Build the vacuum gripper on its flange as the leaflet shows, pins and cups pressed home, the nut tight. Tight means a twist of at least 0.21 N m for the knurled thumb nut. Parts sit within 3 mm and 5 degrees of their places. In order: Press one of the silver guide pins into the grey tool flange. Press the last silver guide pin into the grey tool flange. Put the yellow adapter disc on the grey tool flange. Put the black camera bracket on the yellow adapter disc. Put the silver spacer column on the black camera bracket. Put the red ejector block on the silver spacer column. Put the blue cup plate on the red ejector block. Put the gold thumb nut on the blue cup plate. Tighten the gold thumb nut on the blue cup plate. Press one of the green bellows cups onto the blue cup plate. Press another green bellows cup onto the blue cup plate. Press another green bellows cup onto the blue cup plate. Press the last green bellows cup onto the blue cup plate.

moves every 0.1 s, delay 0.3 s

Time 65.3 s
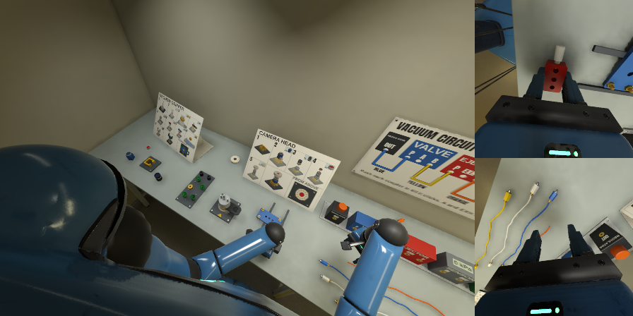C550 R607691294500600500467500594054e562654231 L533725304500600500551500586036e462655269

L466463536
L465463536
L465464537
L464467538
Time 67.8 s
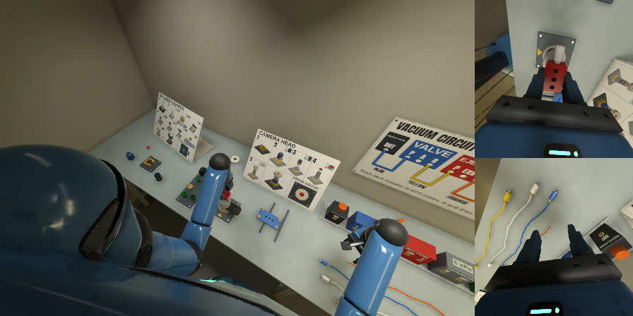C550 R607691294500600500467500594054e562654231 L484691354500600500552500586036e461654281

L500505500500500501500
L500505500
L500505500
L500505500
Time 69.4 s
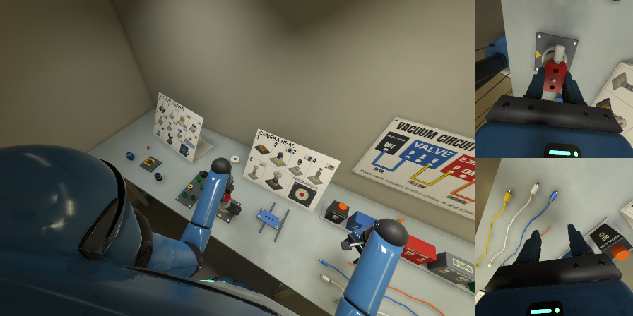C550 R607691294500600500467500594054e562654231 L484697354499600500552501586036e461654279

L500506500
L500514499
L499513499499501499500
L500508499
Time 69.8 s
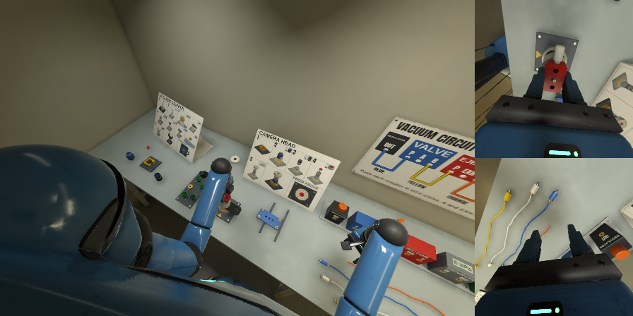C550 R607691294500600500467500594054e562654232 L484697354499600500551501586036e461654280

L500503499500500500500
hold
hold
hold
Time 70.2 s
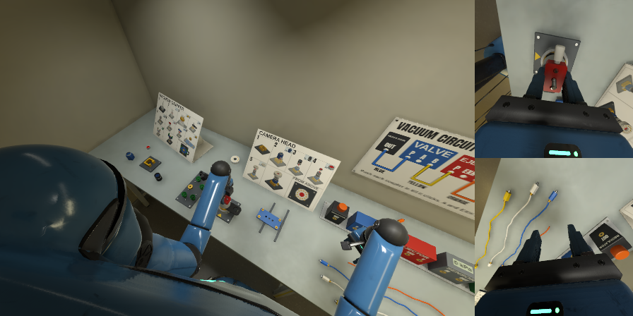C550 R607691294500600500467500594054e562654231 L484702354500600499552501585036e461654278

L500500499500500500537
hold
hold
hold
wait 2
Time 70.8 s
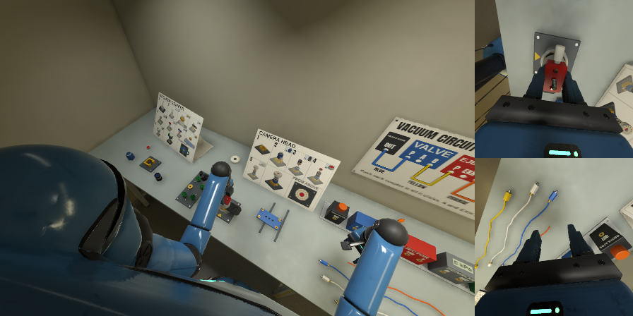C550 R607691294500600500467500594054e562654231 L484703354500600500552500585036e461654278

hold
hold
L500499500
L500492500
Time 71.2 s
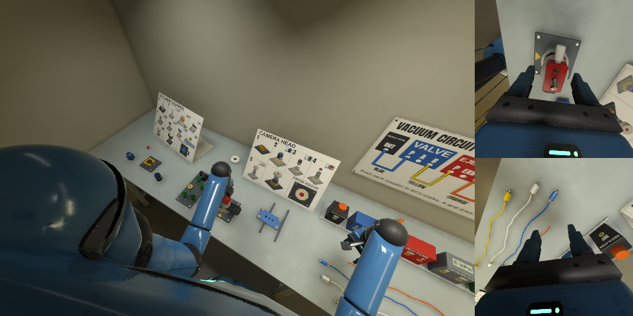C550 R607691294500600500467500594054e562654231 L484703354500600499552501585073e461654278

L503486499
L516485496500500501500
L532490492501500502500
L544501488502500502500
L552511486502500502500
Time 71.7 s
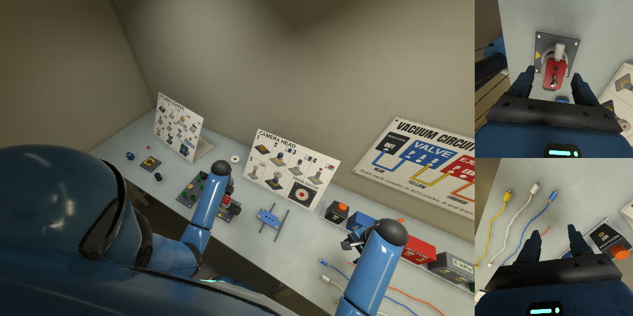C550 R607691294500600500467500594054e562654231 L485700354500600499552501585073e461654279

L555516485501500503500
L555517485502500503500
L555516485502500502500
L554516485501500502500
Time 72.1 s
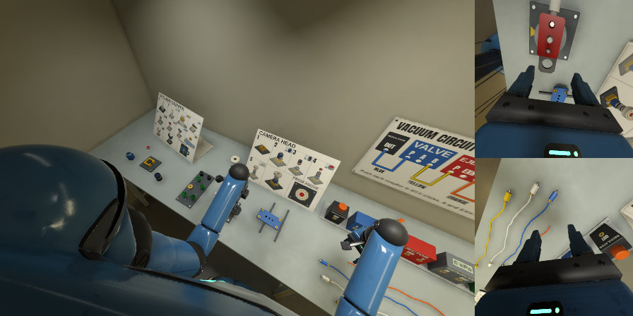C550 R607691294500600500467500594054e562654231 L503699349496600502552500585073e465654280

L550516486501499502500
L542516488502499501500
L525515493501500500500
L510514497
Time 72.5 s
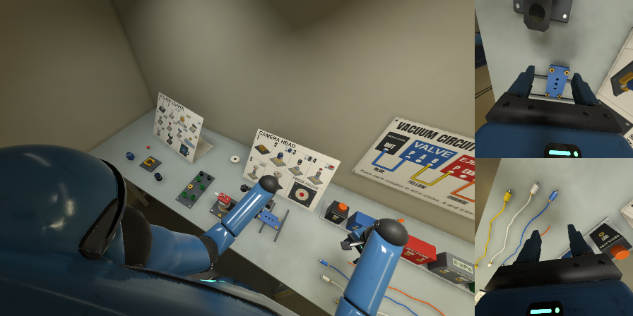C550 R607691294500600500467500594054e562654231 L527707343491600504552501585073e475651284

L502509500
L500504501
hold
hold
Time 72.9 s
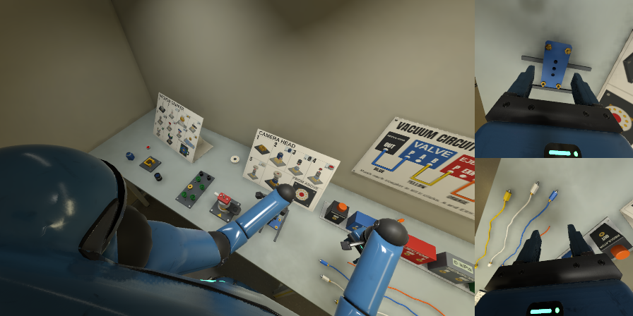C550 R607691294500600500467500594054e562654231 L539714339489599505551501586073e482649287

hold
L500505500
L500512500
L500518501
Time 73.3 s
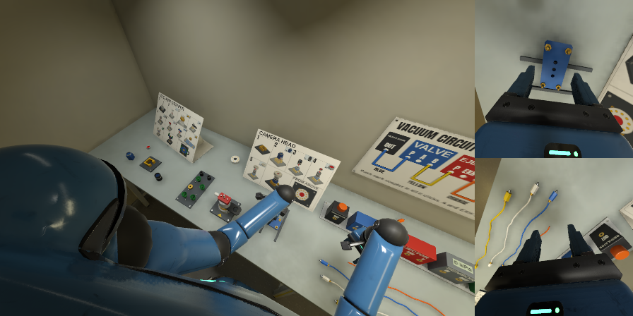C550 R607691294500600500467500594054e562654231 L539715340490599505551501586073e483649287

L500521501
L500518500
L500512500
L500506500
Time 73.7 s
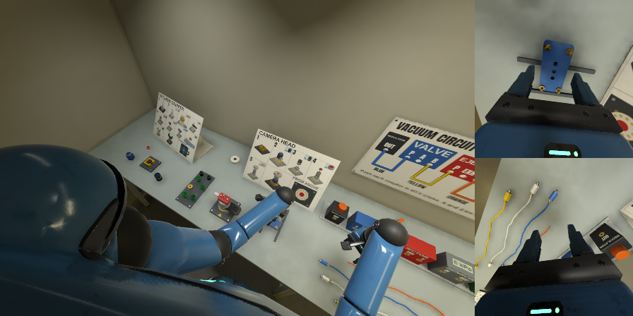C550 R607691294500600500467500594054e562654231 L539720340490599505552501586073e483649287

L500503500
hold
hold
hold
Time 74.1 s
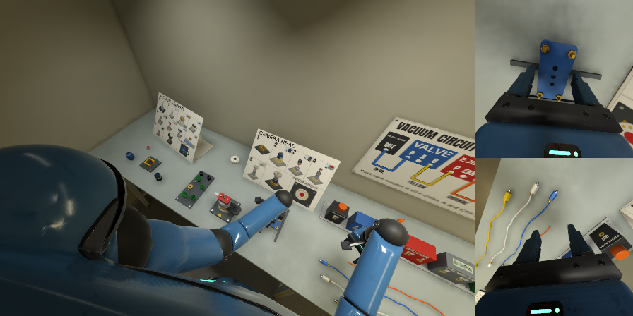C550 R607691294500600500467500594054e562654231 L539726340490599505552501586073e484648288

L500500500500500500460
L500500499500500500460
L500500499500500500460
L499500500500500500460
L499500500500500500460
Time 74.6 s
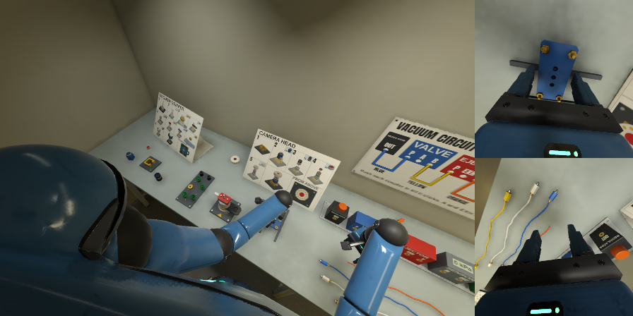C550 R607691294500600500467500594054e562654231 L539726340490599505551501586073e485648288

L500500500500500500490
L500495500500500500490
L499487500500500500490
L491477502
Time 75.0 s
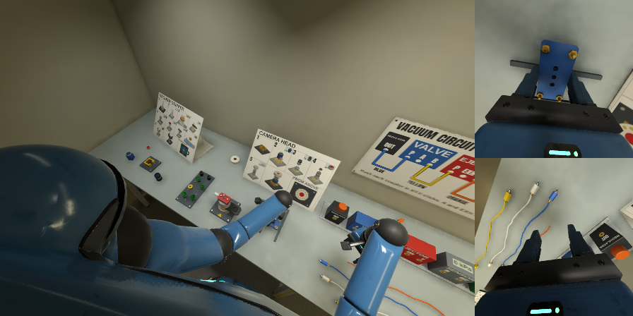C550 R607691294500600500467500594054e562654231 L539726340490599505551501586058e484648288

L478467506499500499500
L467460509499500498500
L460457510498500498500
L455457512498500498500
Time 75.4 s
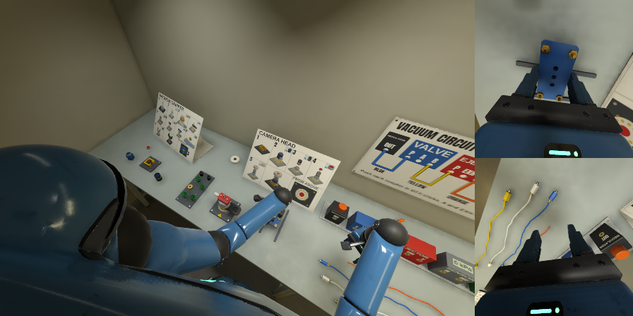C550 R607691294500600500467500594054e562654231 L536719340490599505552500586058e482649287

L453459513498500498500
L450464514498500498500
L447471515498500497500
L446480515498499498500
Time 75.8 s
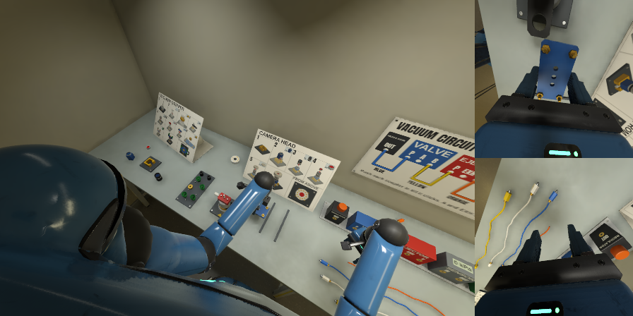C550 R607691294500600500467500594054e563654231 L516698346495600503552500586058e470653282

L448489514498499498500
L457495511
L470498508
L484501505500500500500
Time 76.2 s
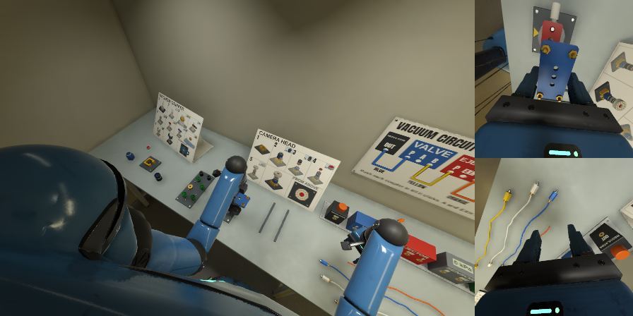C550 R607691294500600500467500594054e562654231 L495689351499600500551501586058e465653282

L494503502
L499503500
L500503500
hold
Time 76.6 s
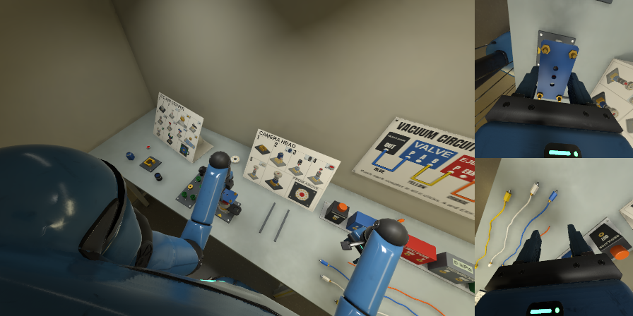C550 R607691294500600500467500594054e562654231 L484689354501600499551500586058e462654281

hold
L500500500
hold
hold
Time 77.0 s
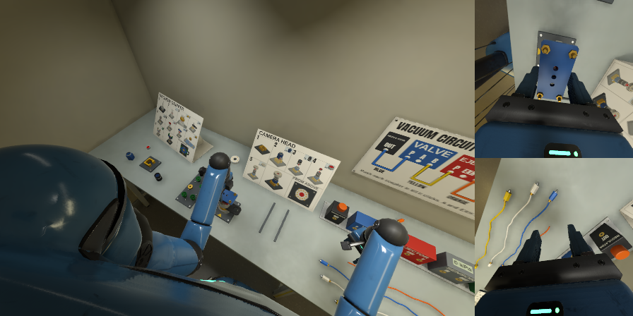C550 R607691294500600500467500594054e562654231 L484690354500600499551501586058e462654281

hold
L500500499
L500503499
L500504500501501500500
L500504500
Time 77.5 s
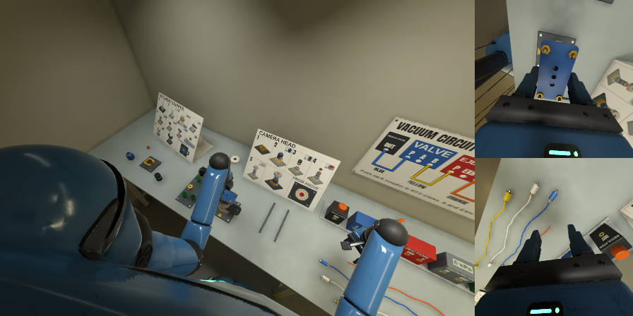C550 R607691294500600500467500594054e562654231 L484690354500600499551500586058e461654281

L500505500
L500505500
L500504500
L500504500
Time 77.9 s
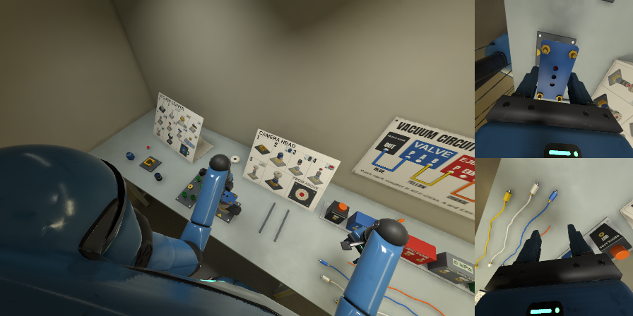C550 R607691294500600500467500594054e562654231 L484692354500600500552500586058e461654280

L500505500
L500505499
L500504499
L500504500
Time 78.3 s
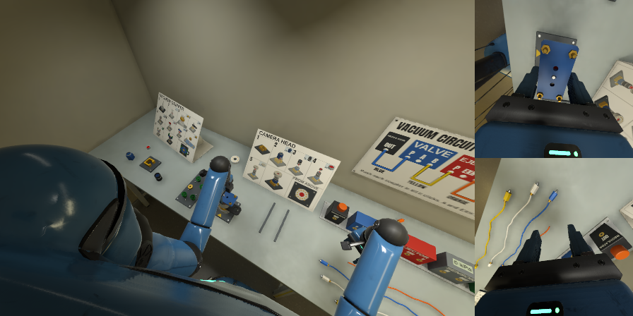C550 R607691294500600500467500594054e562654231 L484695354500600500552500586058e461654280

L500505500
L500505500
L500503500
hold
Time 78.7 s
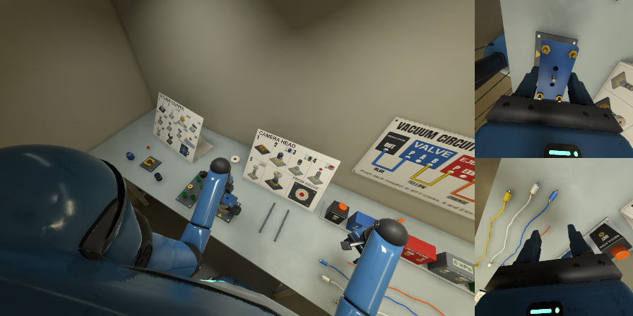C550 R607691294500600500467500594054e562654231 L484698354500600500552500586058e461654279

hold
L499501499500500500514
L499501499500500500510
hold
L500501500
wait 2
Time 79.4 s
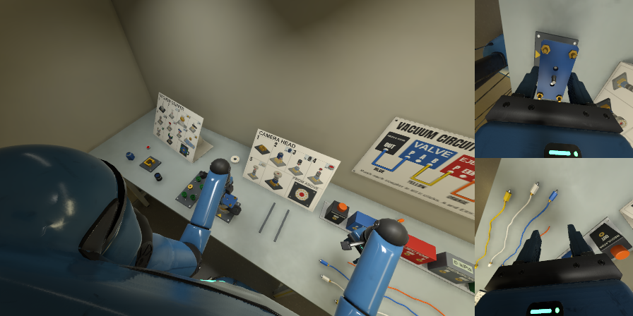C550 R607691294500600500467500594054e562654231 L484698354501600500552500586058e461654279

L499496500500499500500
L499488500
L493481504500494500500
L482475511500484500500
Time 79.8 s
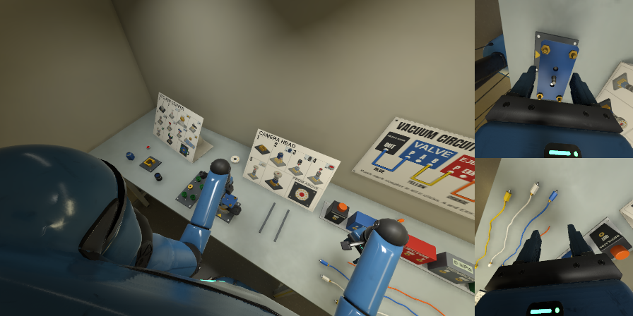C550 R607691294500600500467500594054e562654231 L484699354501600500552500586068e461654279

L470479518500473500500
L460492524500463500500
L456505527500458500500
L456514527499457501500
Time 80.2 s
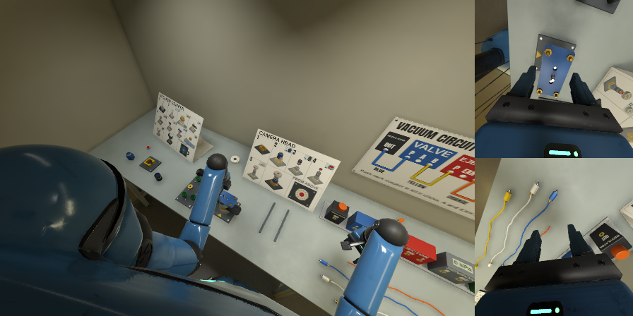C550 R607691294500600500467500594054e562654231 L478690358501600500536500593068e460653284

L458521525499456501500
L461528523500456501500
L463533522501457501500
L464536522501457501500
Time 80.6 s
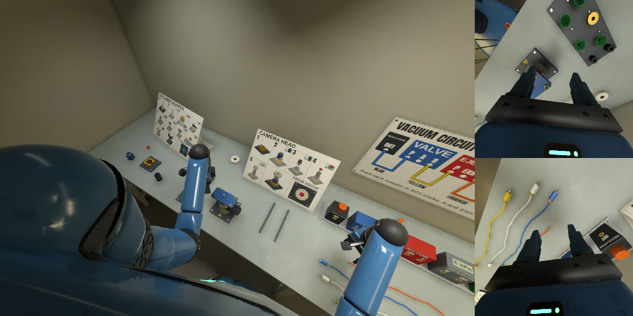C550 R607691294500600500467500594054e562654231 L462692368501600500481501598068e458652290

L466534521501459501500
L469531519501463501500
L476526514501472500500
L487519508500483500500
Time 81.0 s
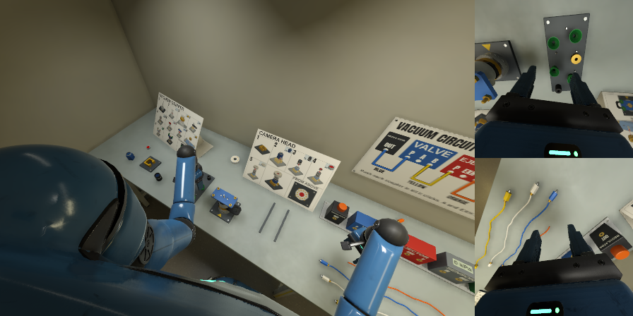C550 R607691294500600500467500594054e562654231 L445706378500600500424501565068e454649298

L495512503500492501500
L499505501
L500501500
hold
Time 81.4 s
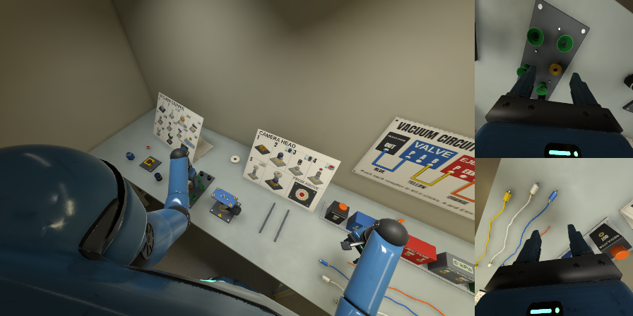C550 R607691294500600500467500594054e563654231 L434717383501600499404501528068e450645306

hold
hold
L500500500500500500472
hold
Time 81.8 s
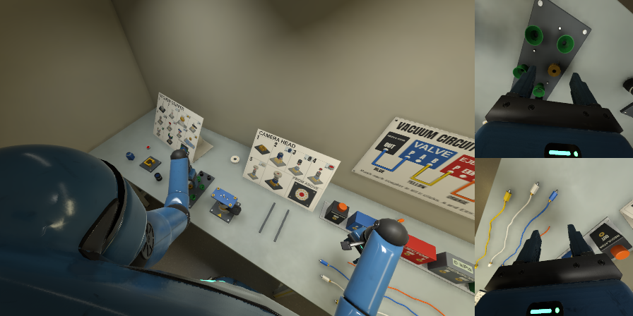C550 R607691294500600500467500594054e562654231 L434719384500600500403500526068e449645307

hold
hold
hold
hold
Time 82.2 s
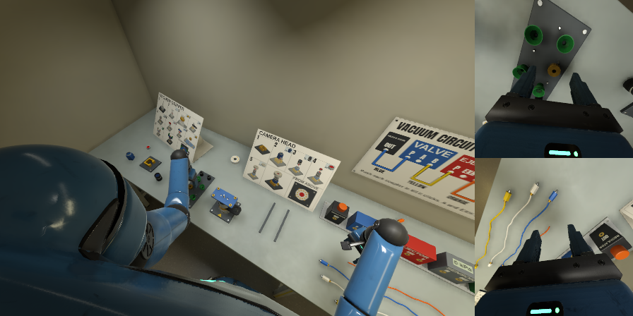C550 R607691294500600500467500594054e562654231 L434719384500600500403500526068e449645307

hold
hold
L500501500500498500500
L500503500500495500500
L500507499501491500500
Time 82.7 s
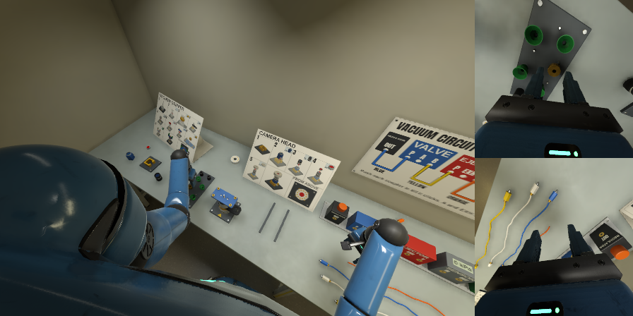C550 R607691294500600500467500594054e562654231 L434719384500600500403500526040e449645307

L500513499501488500500
L499514499500490500500
L499510500
L500507499500499500500
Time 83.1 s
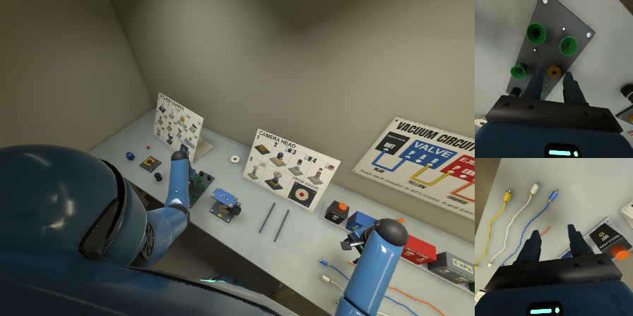C550 R607691294500600500467500594054e562654231 L434721384500600500401500516040e449645307

L500505500
hold
L500500500
hold
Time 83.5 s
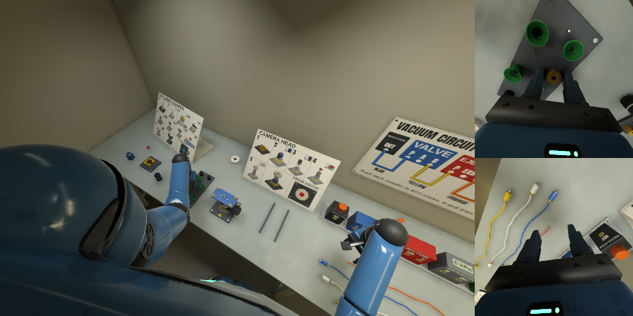C550 R607691294500600500467500594054e562654231 L434726384500600500400500509040e449644308

hold
L500500499500500500460
hold
hold
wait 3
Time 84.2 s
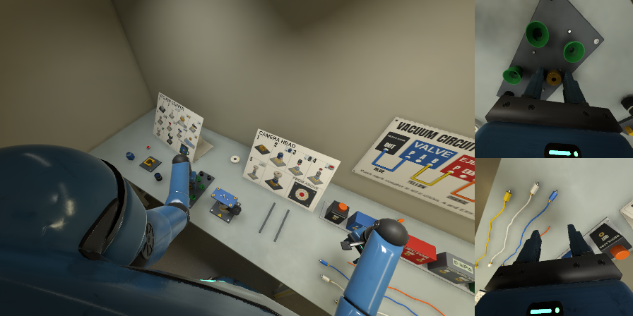C550 R607691294500600500467500594054e562654231 L434726384500600500400500509034e449645308

L500495500
L501487500
L508477495500498500500
L520468488500496500500
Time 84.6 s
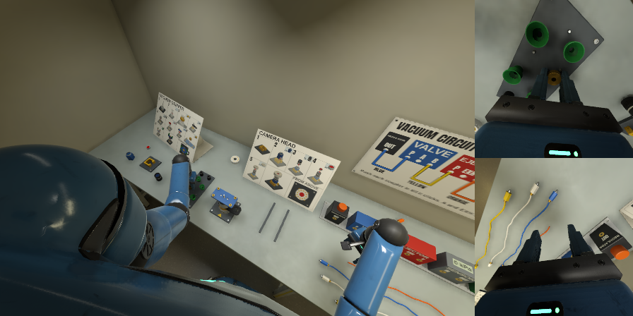C550 R607691294500600500467500594054e562654231 L434726383500600500400500509026e449645308

L530461482500495500500
L536456478500495499500
L540456476499494499500
L543458475499493500500
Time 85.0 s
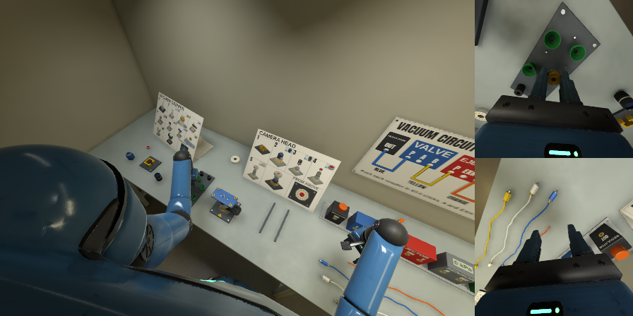C550 R607691294500600500467500594054e563654231 L440715380499600501400499505026e451647302

L546464473499493500500
L549472471499493499500
L549481470499493499500
L547489472499494500500
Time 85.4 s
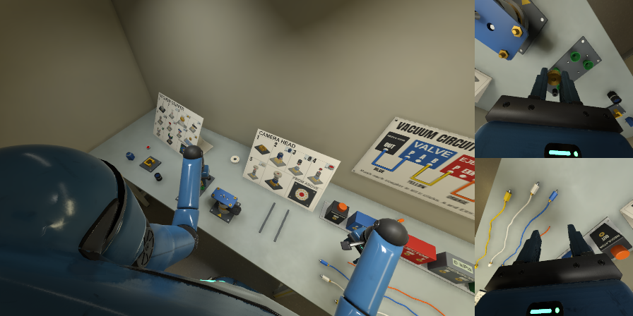C550 R607691294500600500467500594054e562654231 L460694368499600501400499494026e458652290

L539495477499496500500
L526498484500497499500
L515501491500498499500
L506503497
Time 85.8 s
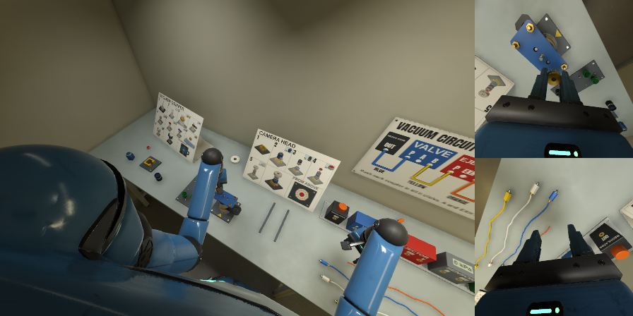C550 R607691294500600500467500594054e562654231 L478688358499600500401499486026e461653284

L501504500
L500503500
L500502500
hold
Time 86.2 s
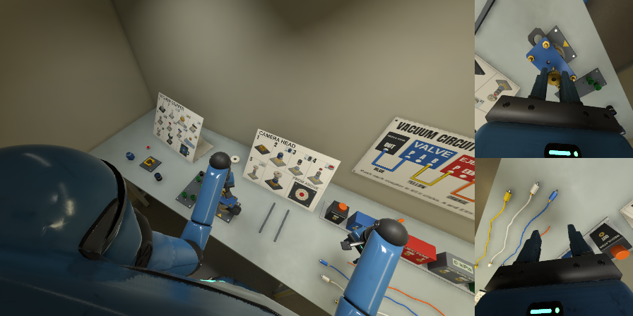C550 R607691294500600500467500594054e562654231 L484689354500600500401500484026e462654281

hold
L500500500
hold
hold
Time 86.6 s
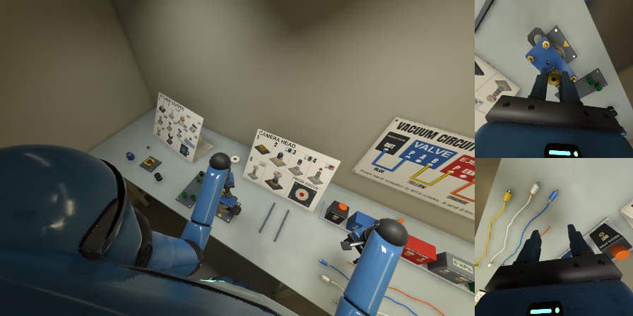C550 R607691294500600500467500594054e562654231 L484690355500600500401500484026e462654281

hold
L500501499
L500503498
L500504498
L500505499
L500505500
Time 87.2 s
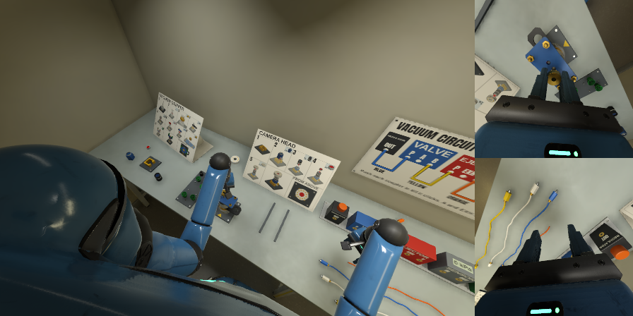C550 R607691294500600500467500594054e562654231 L484690354500600500401500484026e461654281

L500505500
L500505500
L500505500
L500505500
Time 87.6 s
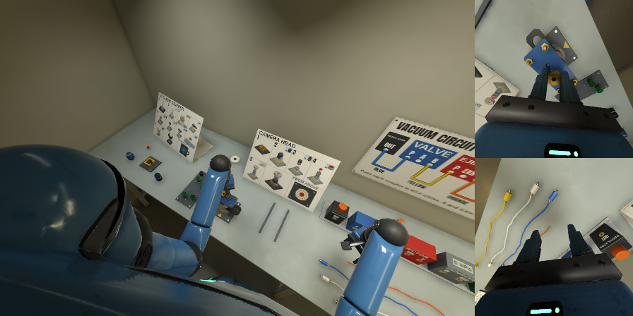C550 R607691294500600500467500594054e562654231 L484693354500600500401500484026e461654280

hold
hold
L500501499501523500500
L500501499501546500500
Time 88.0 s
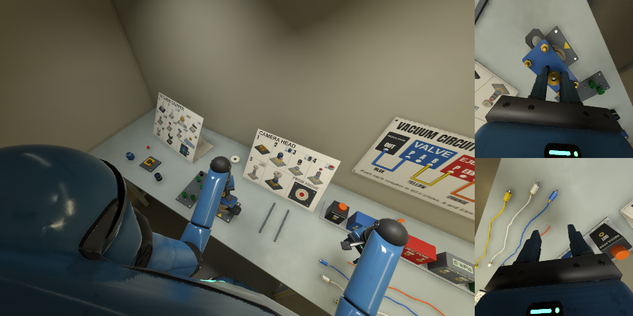C550 R607691294500600500467500594054e562654231 L484695354500600500401500484026e461654280

L500501499500554500500
L500501499500555500500
L500501499500556500500
L500501499500556500500
